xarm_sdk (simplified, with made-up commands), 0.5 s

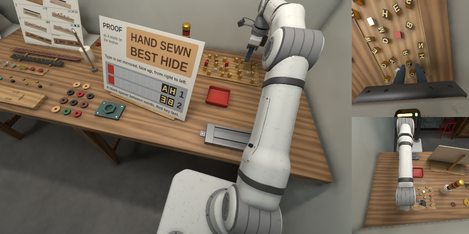R 753 17 69, -1 0 -100, 98 -19 -1, 26. Base. Camera -8 171 541, 54 16 -83, 29 -96 0
arm.set_servo_cartesian([753.4, 17.2, 69.5, -179.7, 0.1, 79.2])
arm.set_gripper_position(200)
base.move(0.0, 0.0, 0.0)

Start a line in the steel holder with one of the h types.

arm.set_servo_cartesian([791.0, 35.5, 66.0, -180.2, -0.2, 85.3])
